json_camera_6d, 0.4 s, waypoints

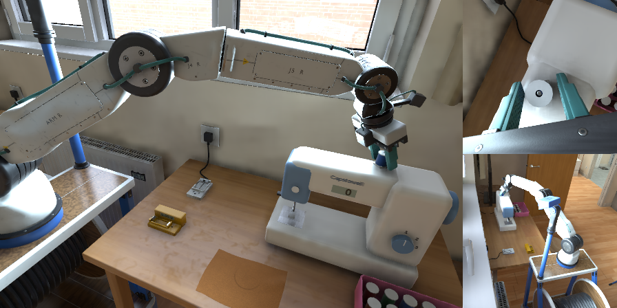R 370 12 643, 44 72 54, 25 48 -84, 42. Camera 611, 4 -87 -49
{"arm": {"position": [0.370, 0.012, 0.643], "rotation": [0.862, -0.506, -0.031, 0.250, 0.477, -0.843], "gripper": 0.042}}

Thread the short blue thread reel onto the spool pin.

{"arm": {"position": [0.370, 0.009, 0.641], "rotation": [0.862, -0.506, -0.031, 0.250, 0.477, -0.843], "gripper": 0.042}}
